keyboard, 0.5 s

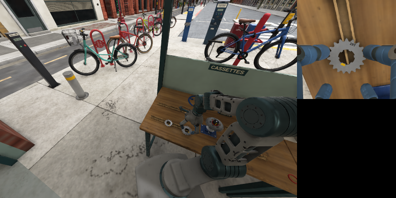R 293 643 365, 0 100 0, 98 0 17, 76, tips 0 -48 158, 47 0 157, 0 47 158, -48 0 158. Base. Head -12 45. Camera 719, 0 71 71, 100 0 0

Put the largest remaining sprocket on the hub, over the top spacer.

> f14 x1
